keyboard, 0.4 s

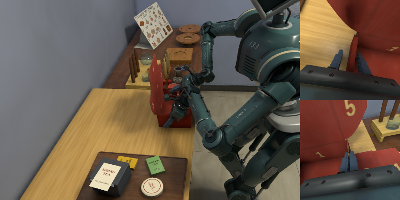R 38 819 1239, -88 45 13, 15 0 99, 2. L -2 846 1010, -57 82 8, 18 3 98, 41. Base. Camera 878, -6 57 82, 100 10 0

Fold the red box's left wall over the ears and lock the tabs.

R> d2 r8 s2 k1 z28 L> f7 i2 x8
